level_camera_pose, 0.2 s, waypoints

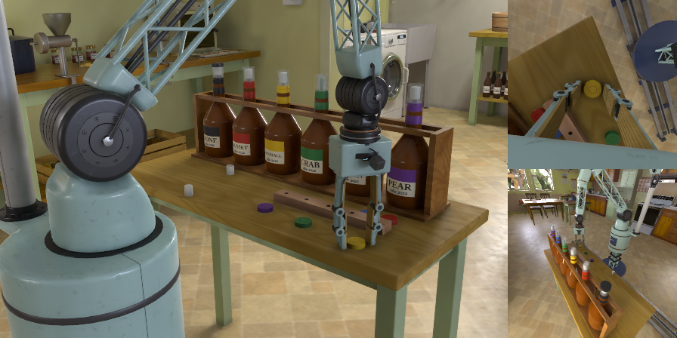R 227 559 1165, 0 100 0, -97 0 -22, 59. Camera 586, -1 32 95, 100 3 0
R557640541500600500403500478059

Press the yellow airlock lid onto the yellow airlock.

R557640541500600500403500478019
